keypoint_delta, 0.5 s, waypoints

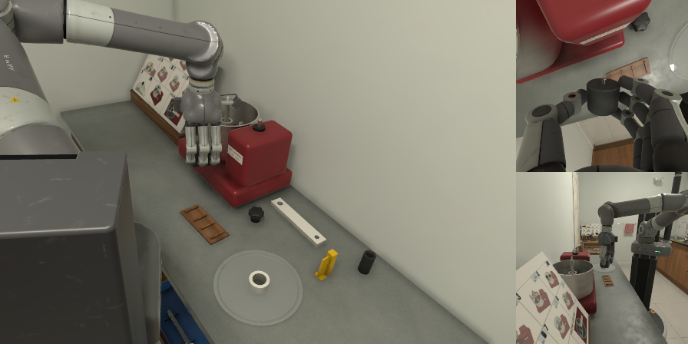R -95 513 810, 0 100 0, 27 0 -96, 51, tips 0 -36 175, 30 36 178, 0 38 178, -30 26 176. Base. Camera 691, 7 57 82, 99 -12 0

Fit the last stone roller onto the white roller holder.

R499410619540498496469503525t500529490i500481495m500480495r500496499 B500500500
